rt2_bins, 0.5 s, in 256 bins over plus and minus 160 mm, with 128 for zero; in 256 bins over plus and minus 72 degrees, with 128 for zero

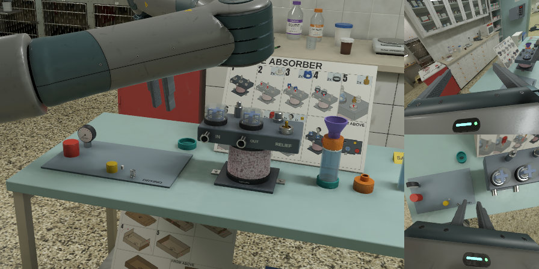R 588 -302 212, 23 -3 -97, -16 -99 -1, 29. L 602 182 443, 83 -51 -20, -55 -82 -17, 128. Base. Camera -390 -825 575, 85 37 -37, 41 -91 3

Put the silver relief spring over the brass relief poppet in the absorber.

0 113 168 50 125 119 141 196 128 128 128 128 128 128 0 128 128 128
